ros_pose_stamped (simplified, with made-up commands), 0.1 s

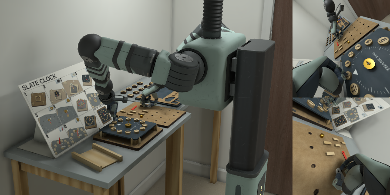R 467 -319 16, -1 0 -100, 84 54 -1, 5, tips 15 26 90, 15 51 92, 5 37 59, -8 34 53. L 476 -23 62, 0 0 -100, -34 94 0, 0, tips 18 -37 67, 14 -43 106, 5 -36 62, -8 -34 55. Base. Camera -424 1337 741, 45 -83 -34, -88 -48 0
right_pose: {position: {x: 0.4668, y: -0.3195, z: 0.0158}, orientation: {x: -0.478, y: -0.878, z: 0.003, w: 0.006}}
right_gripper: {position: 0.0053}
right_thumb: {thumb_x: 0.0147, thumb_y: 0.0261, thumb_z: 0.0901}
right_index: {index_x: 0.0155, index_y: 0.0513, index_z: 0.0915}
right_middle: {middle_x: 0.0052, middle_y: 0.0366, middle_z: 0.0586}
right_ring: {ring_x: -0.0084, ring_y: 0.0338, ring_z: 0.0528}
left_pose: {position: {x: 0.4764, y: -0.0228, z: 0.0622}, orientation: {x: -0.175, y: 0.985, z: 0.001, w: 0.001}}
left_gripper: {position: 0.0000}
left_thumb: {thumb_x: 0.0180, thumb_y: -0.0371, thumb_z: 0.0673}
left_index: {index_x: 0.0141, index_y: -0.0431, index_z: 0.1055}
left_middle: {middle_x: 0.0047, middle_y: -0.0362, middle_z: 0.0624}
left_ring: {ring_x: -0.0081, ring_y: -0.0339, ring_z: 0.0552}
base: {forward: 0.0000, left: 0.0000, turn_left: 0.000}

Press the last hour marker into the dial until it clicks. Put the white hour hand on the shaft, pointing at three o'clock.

right_pose: {position: {x: 0.4666, y: -0.3197, z: 0.0288}, orientation: {x: -0.479, y: -0.878, z: 0.003, w: 0.006}}
right_gripper: {position: 0.0000}
right_thumb: {thumb_x: 0.0147, thumb_y: 0.0316, thumb_z: 0.0881}
right_index: {index_x: 0.0155, index_y: 0.0468, index_z: 0.0895}
right_middle: {middle_x: 0.0052, middle_y: 0.0366, middle_z: 0.0559}
right_ring: {ring_x: -0.0084, ring_y: 0.0338, ring_z: 0.0511}
left_pose: {position: {x: 0.4726, y: -0.0192, z: 0.0866}, orientation: {x: -0.182, y: 0.983, z: 0.000, w: 0.001}}
left_thumb: {thumb_x: 0.0180, thumb_y: -0.0373, thumb_z: 0.0673}
left_index: {index_x: 0.0142, index_y: -0.0432, index_z: 0.1054}
left_ring: {ring_x: -0.0082, ring_y: -0.0335, ring_z: 0.0556}
